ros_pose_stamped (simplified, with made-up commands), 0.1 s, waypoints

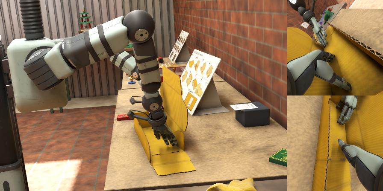R 421 -141 23, -21 -19 -96, 73 62 -28, 24, tips 46 87 62, 22 118 84, 4 130 85, -14 120 83. L 488 86 12, 3 -4 -100, 3 100 -4, 81, tips 13 12 103, 18 -89 104, 3 -92 105, -10 -90 102. Base. Camera 56 -1273 537, 26 93 -25, 95 -29 -7
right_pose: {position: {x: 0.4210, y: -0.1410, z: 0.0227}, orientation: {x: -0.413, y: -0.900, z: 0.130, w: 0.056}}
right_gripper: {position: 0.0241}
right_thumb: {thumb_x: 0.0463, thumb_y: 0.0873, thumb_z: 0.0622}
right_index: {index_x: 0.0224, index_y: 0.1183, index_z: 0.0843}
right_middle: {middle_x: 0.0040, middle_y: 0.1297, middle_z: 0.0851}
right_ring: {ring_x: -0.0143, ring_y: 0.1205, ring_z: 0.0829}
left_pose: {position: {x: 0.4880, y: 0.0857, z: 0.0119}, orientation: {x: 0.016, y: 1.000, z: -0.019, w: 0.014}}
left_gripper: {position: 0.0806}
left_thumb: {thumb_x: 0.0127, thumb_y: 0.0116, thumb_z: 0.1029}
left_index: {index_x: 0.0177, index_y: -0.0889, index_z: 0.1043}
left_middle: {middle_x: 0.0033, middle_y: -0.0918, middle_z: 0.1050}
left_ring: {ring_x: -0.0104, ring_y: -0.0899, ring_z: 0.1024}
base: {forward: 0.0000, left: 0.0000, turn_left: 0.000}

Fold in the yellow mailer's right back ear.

right_pose: {position: {x: 0.4231, y: -0.1410, z: 0.0217}, orientation: {x: -0.413, y: -0.900, z: 0.130, w: 0.056}}
right_gripper: {position: 0.0237}
right_thumb: {thumb_x: 0.0466, thumb_y: 0.0868, thumb_z: 0.0626}
right_index: {index_x: 0.0228, index_y: 0.1206, index_z: 0.0811}
right_middle: {middle_x: 0.0043, middle_y: 0.1309, middle_z: 0.0834}
right_ring: {ring_x: -0.0154, ring_y: 0.1221, ring_z: 0.0812}
left_pose: {position: {x: 0.4862, y: 0.0881, z: -0.0048}, orientation: {x: 0.018, y: 1.000, z: -0.017, w: 0.011}}
left_gripper: {position: 0.0751}
left_thumb: {thumb_x: 0.0107, thumb_y: -0.0134, thumb_z: 0.1069}
left_index: {index_x: 0.0177, index_y: -0.0890, index_z: 0.1043}
left_middle: {middle_x: 0.0033, middle_y: -0.0747, middle_z: 0.1070}
left_ring: {ring_x: -0.0103, ring_y: -0.0899, ring_z: 0.1024}
base: {forward: -0.0001, left: -0.0002, turn_left: -0.001}
